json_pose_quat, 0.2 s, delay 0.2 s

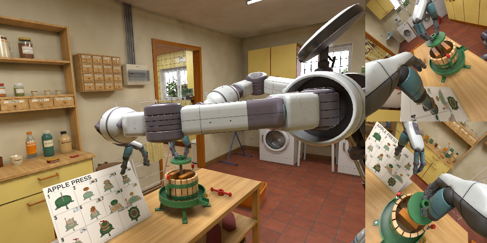R 673 259 293, 0 0 -100, 92 39 0, 24, tips 22 36 153, 34 79 154, 9 80 154. L 768 476 266, 0 -1 -100, -14 99 -1, 119, tips 21 14 152, 34 -130 153, 9 -130 154. Camera -216 1003 628, 75 -65 -14, -66 -75 -5
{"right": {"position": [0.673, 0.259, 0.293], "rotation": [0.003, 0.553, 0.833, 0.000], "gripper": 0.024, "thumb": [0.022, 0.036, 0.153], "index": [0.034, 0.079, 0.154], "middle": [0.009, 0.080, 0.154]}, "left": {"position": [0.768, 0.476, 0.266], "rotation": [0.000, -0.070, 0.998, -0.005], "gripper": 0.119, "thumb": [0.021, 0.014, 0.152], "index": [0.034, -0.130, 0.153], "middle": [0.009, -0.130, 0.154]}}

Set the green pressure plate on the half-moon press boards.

{"right": {"position": [0.671, 0.262, 0.272], "rotation": [0.003, 0.553, 0.833, 0.002], "gripper": 0.009, "thumb": [0.024, 0.068, 0.142], "index": [0.031, 0.063, 0.149], "middle": [0.008, 0.065, 0.148]}, "left": {"position": [0.768, 0.475, 0.267], "rotation": [0.001, -0.070, 0.998, -0.004], "middle": [0.009, -0.131, 0.154]}}
